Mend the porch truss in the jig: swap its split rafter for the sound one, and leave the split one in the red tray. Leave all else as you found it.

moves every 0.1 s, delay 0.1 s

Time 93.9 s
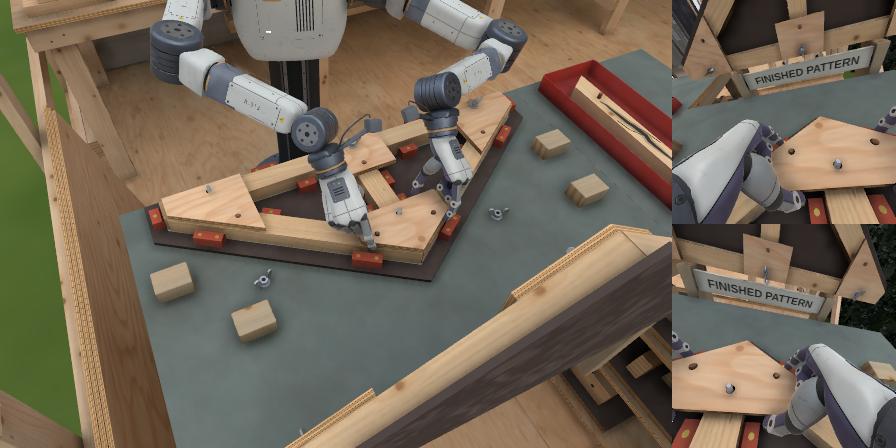C552 R520689394539592506514500401056t515499624i515594625m506544564r490542557l478542551e426634458 L554690410471592473433501575056t515502624i515406625m506456564r490458556l478458551e601661507

Ri500503500m500498507r500498507l501498506 Lm500502508r500502507l501503505
R499499500m500500506r500500504l500499503 L500499500m500500506r500500504l501501504
R498490499m500501504r500500504l501498503 L500493500m500499504r500500502l500500504
R494480497499498501500m500501503l501499503 L503485500501501499500r500500502
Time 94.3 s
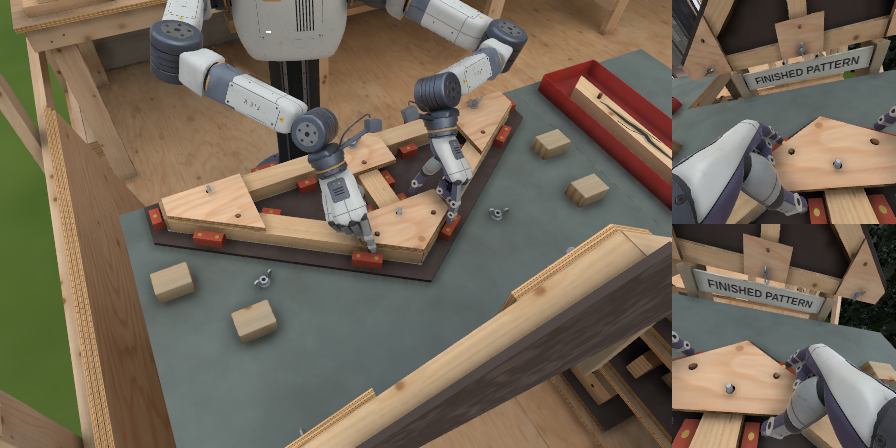C552 R519689394539592506514500401059t515496624i515598625m506543572r490541562l478540556e426634458 L554689410471592473433501575059t515504624i515403625m506457572r490459562l479461557e601661507

R480478491498493504500r500500502 L512479501502505497500r500500502
R465483484497489508500r500500502e480492500 L522479502503509494500m500500501r500500502l501500501e509484507
R454491479496486510500l500500501e478497499 L532485502504514491500r500500502
R452496478495484510500r500499501e477502499 L539494502505517489500
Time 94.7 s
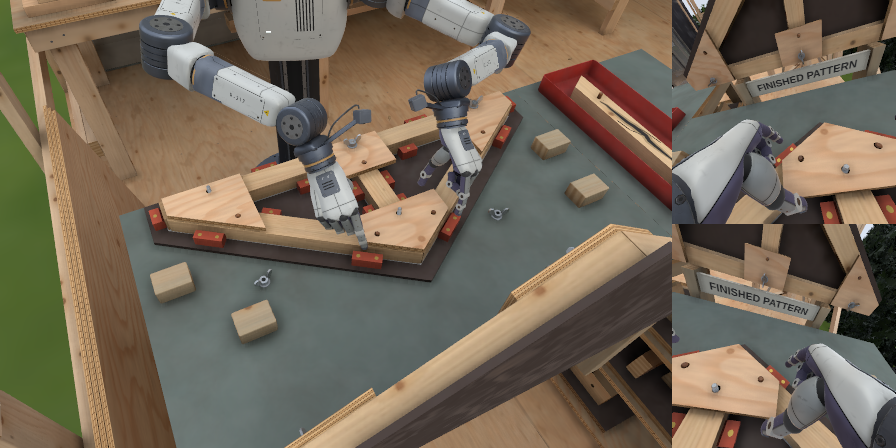C552 R507681388529596506528498404059t515496624i515598625m506544574r490541565l479539559e419631458 L562681411476595480443502582059t515504624i515403625m506456574r490459565l479461559e603655510

R451500477496484510500 L542499502506518488500
R452500477496484511500 L542500502506517488500
R451500478495484511500 L542500503506517488500
R451501479495484511500 L540502503505517488500
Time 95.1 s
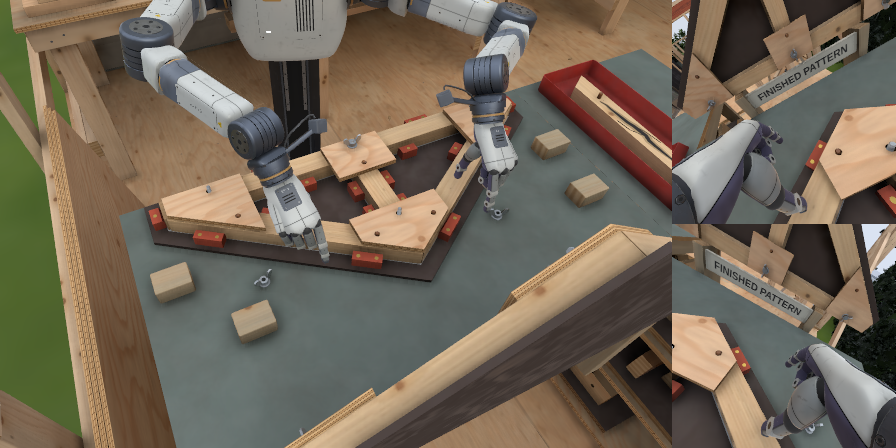C552 R488681380515599505546498411059t515496624i515598625m506544574r490540566l479539559e411634458 L578681412487599492463502593059t515504624i515403625m506456574r490459566l479461559e606652515

R454506480495485510500 L534508503504515490500
R461511482496487509500 L526515502504511492500
R475517488498492506500e500509499 L514519501502507495500
R489519494499496503500e500508500 L505517500501503498500
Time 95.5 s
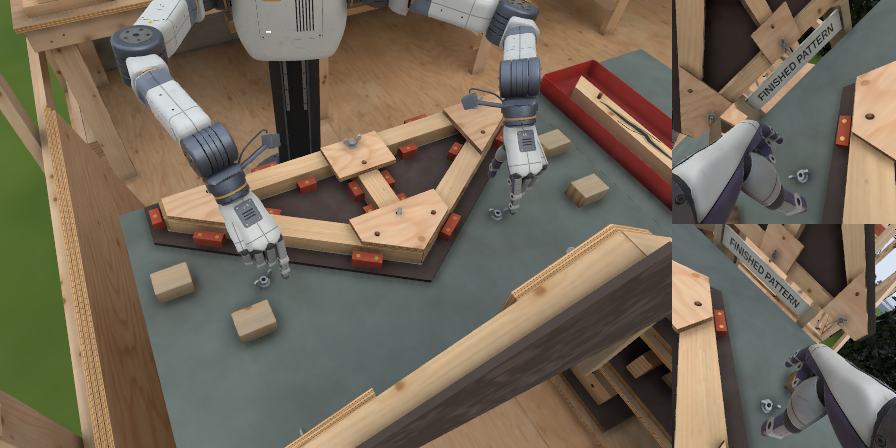C552 R470684372501600501563500422059t515496624i515598625m506544574r490540566l479539559e409639458 L591685414499600500481500598059t515504624i515403625m506456574r490459566l479461559e607653517

R497513499e499505500 L501510500
Re499501500
hold
hold
